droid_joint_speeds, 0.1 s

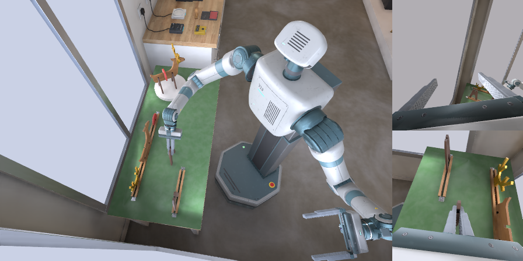R joints 19 39 -31 112 -130 75 -13, 562 -207 106, 31 38 -87, 78 -63 0, 8. L joints -24 21 83 133 -65 79 -15, 301 499 466, 92 -39 -7, -34 -88 34, 128. Torso joints 854. Base. Camera 649 359 1340, -21 -44 -87, -87 49 -4

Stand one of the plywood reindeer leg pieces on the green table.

[-0.01, 0.01, 0.00, 0.00, 0.00, -0.01, -0.01, 1.00, 0.00, 0.00, 0.00, 0.00, 0.00, 0.00, 0.00, 0.00, 0.000, 0.000, 0.000, 0.00]
